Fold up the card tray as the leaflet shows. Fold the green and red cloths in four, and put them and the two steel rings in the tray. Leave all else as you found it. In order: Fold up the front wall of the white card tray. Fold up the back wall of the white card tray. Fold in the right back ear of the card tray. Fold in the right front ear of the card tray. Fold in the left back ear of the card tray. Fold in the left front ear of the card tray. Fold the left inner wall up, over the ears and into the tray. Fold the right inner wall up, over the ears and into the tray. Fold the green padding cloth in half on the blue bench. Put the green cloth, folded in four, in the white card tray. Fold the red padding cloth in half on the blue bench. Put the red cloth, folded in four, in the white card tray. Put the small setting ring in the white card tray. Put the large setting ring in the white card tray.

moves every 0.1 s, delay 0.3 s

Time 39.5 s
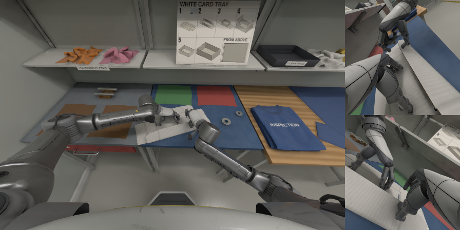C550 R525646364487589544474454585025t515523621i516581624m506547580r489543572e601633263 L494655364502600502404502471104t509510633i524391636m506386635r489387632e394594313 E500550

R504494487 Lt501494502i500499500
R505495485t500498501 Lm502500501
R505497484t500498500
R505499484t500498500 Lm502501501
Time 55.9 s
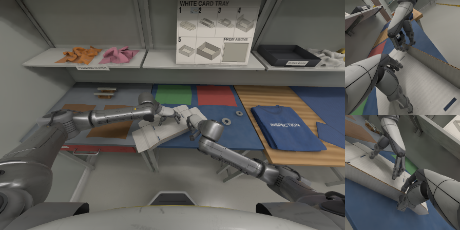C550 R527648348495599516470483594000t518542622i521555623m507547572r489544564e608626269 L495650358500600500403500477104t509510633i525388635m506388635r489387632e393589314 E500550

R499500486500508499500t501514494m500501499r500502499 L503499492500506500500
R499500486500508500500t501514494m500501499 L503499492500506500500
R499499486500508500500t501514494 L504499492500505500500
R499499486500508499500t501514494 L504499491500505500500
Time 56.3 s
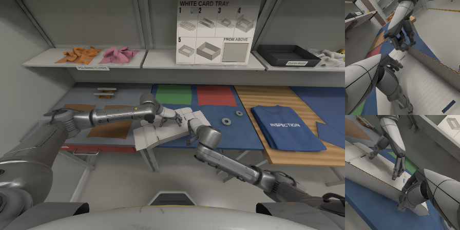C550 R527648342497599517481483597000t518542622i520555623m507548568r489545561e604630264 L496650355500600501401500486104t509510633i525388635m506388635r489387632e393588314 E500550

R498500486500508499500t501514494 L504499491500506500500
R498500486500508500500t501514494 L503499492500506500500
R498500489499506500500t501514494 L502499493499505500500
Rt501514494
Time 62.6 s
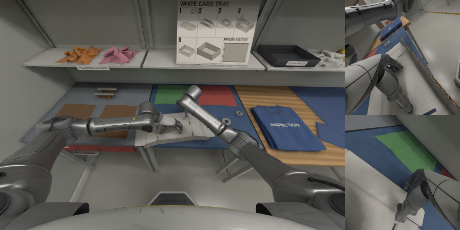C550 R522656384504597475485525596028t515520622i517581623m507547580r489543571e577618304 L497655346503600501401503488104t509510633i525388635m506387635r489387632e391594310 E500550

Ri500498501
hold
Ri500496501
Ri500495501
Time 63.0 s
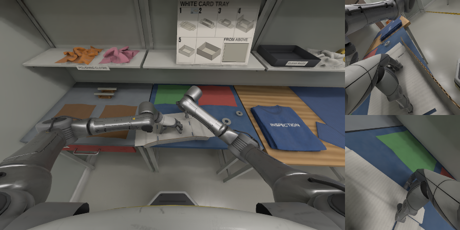C550 R522656383504597476485525596030t515520622i516584623m507547580r489543571e578618303 L497655346503600501401503488104t509510633i525388635m507387635r489387632e391594310 E500550

R502502497
R502500497i501494500
R502498497
R502496498i501492499
R502493497
R502492497i501490498
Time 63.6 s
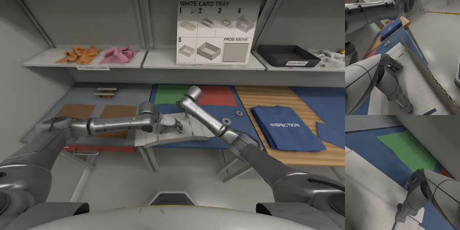C550 R522655382504597475485525596030t515520622i516585625m507547580r489543571e578618303 L497655346503600501401503488104t509510633i525388635m507387635r489387632e391594310 E500550

R501492496 Lm498495501
R501491496i501489497
R502491496i500499499
R502491496i499504500 Lm498495500
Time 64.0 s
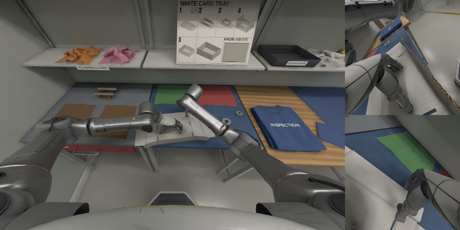C550 R522653382504597475485526595030t515520622i516586625m507547580r489543571e578618303 L497655345503600501401503488104t509510633i525388635m507387635r489387632e391594309 E500550

Ri499505501
R501498499 Lt500499500
Ri500502500
Ri500501500
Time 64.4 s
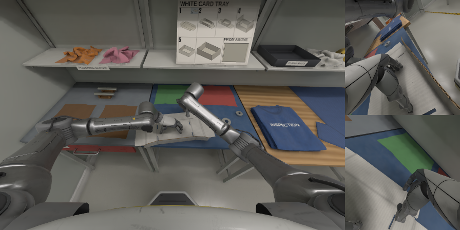C550 R522650380505597475485526595026t515520622i517577623m507547580r489543571e579618303 L497655346503600501401503488104t509510633i525388635m507387635r489387632e391594310 E500550

L500506499499499503500t501496501i500503500m499500500r500501500
R500499503498500500500 L499492498499497503500t501493501i500506500m499505500r500505500
R500497506496500500500 L497476498499495503500t502490501i500509500m500509500r500508500
R499496506495500499500 L497469497500490501500t502489500i500509500m500512500r500510500
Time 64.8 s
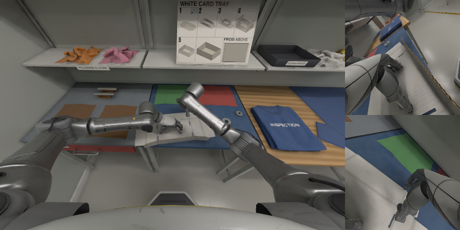C550 R522649380505597474485526595028t515520622i517581623m507547580r489543571e579617304 L497655346503600501401503488104t509510633i525388635m507387635r489387632e391594310 E500550

R499496505496500499500 L496473494501484500500t502490500i500510500m500512500r500511500
R499496505496500499500 L496477493501482500500t502490500i500510500m500512500r500511500
R499497505496500499500 L497478494501481499500t502490500i500511500m500511500r500511500
R499497506495500499500 L498482494501481499500t502489500i500511500m500511500r500511500
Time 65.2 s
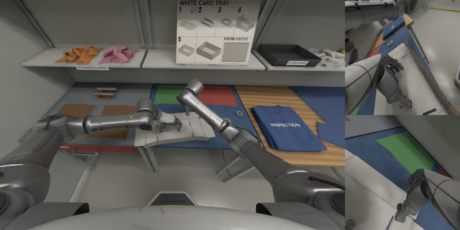C550 R522648381505595470485530594028t515520622i517581623m507547580r489543571e577615306 L496648345501600501402501482090t510501634i525396635m506393635r489393632e388592309 E500550

R500497506495500500500 L498488493502482499500t502489500i500511500m500511500r500511500
R500497506496500500500 L500493492502482499500t502490500i500511500m500511500r500511500
R500497506496500499500 L501497490501482500500t501491500i500511500m500511500r500511500
R499497506496500499500 L502499489501481500500t501493500i500505500m500505500r500505500
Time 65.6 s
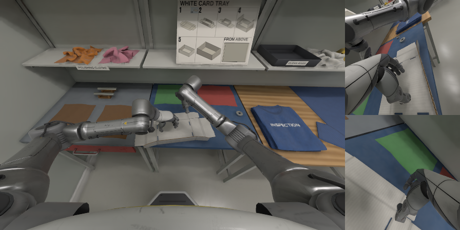C550 R522647383506593464485536592028t515520622i517581623m507547580r489543571e574611310 L494639343502600502410502457064t512489634i525409635m506408635r489407632e387597304 E500550

R499497506496500499500 L502500490502481499500t500498500i500504500m500505500r500505500
R500498503 L502500490502482500500t500498500e515520492
L501500489502482500500t500491498i499507499m500503499
L502500489501482500500t500501500i500501500m500501500
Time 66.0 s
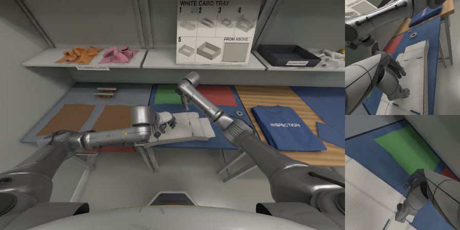C550 R521646386507590457486544589028t515520622i517581623m507547580r489543571e570607314 L494636339502600505428505431037t514476634i525424635m506422635r489422632e390606299 E500550

L502499489501481499500t500498500i500501500
L502500489502481500500t499503501i500497501
L502500490502482500500
L502500490501482500500
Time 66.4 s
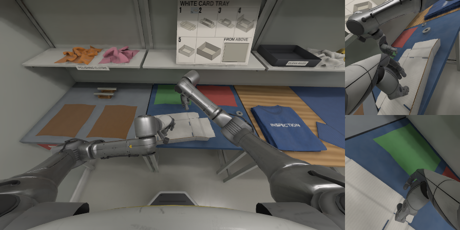C550 R521646387508589455486546588028t515520622i517581623m507547580r489543571e569606315 L494636335502600508449508414027t515470633i524428635m506425635r489424632e397615295 E500550

L502500490501482500500e525514496
L502500489501482500500e526513496
L502500489501482500500e528515492
L503501490502482500500e540527474
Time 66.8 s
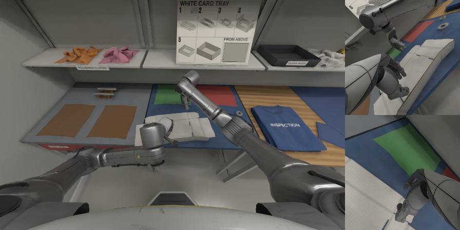C550 R521646387508589455486546588028t515520622i517581623m507547580r489543571e569606316 L494635332502599510475510404032t515473634i524425636m506425635r489424632e407624291 E500550

L503505491501483500500e559543438
L501521493500489501500e542536434
L499534495500495502500
L499526498
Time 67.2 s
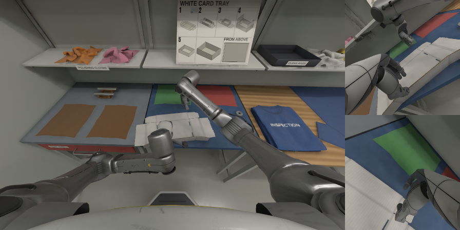C550 R521646387508589455486546588028t515520622i517581623m507547580r489543571e569606315 L494635328500599512502512401032t515473634i524425636m506425635r489424632e420632285 E500550

L499510500
L500502499
hold
hold
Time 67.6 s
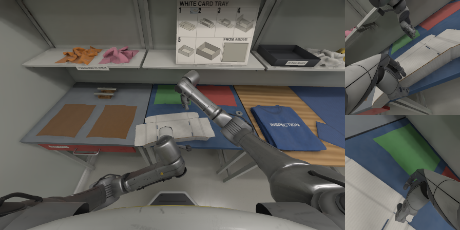C550 R521645388508589455486546588028t515520622i517581623m507547580r489543571e569606316 L494645327498599512513512402032t515473634i524425636m506425635r489425632e429641266 E500550

hold
R499499499
R499498499
hold
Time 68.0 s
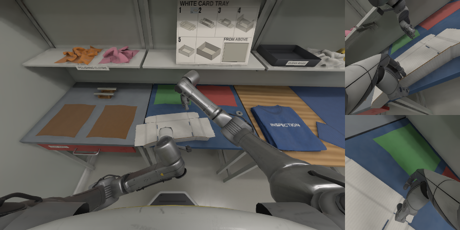C550 R521645388508589455486546588028t515520622i517581623m507547580r489543571e569606316 L494645326498599512513512402032t515473634i524425636m506425635r489425632e428642265 E500550

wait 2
Lt501496500i500504500m500503500r500504500
Lt501495500i500506500m500504500r500506500
Li500506500m500504500
Lt501496500i500506499m500504500r500506500
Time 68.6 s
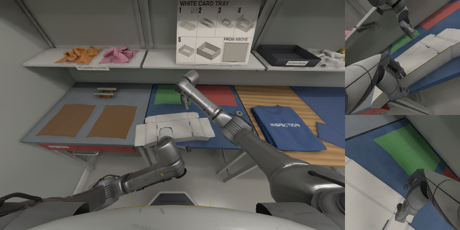C550 R521645388508589455486546588028t515520622i517581623m507547580r489543571e569606316 L494646326498599512513512402032t515473634i524425636m506425635r489425632e428642265 E500550

Lt501497500i500506499m500504500r500506500
Lt501497500i500506500m500504500r500506500
Lt501496500m500505500r500506500
Li500504500m500504500r500506500
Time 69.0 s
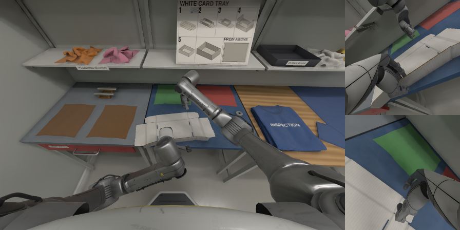C550 R521645388508589455486546588028t515520622i517581623m507547580r489543571e569606316 L494646326498599512513512402021t516468634i524432636m506429635r489431632e428642265 E500550

Lt501496500i500505500m500505500r500506500
Lt501496500i500505500m500505500r500506499
Li500505500m500505500
Lt501496500i500504500m500505500
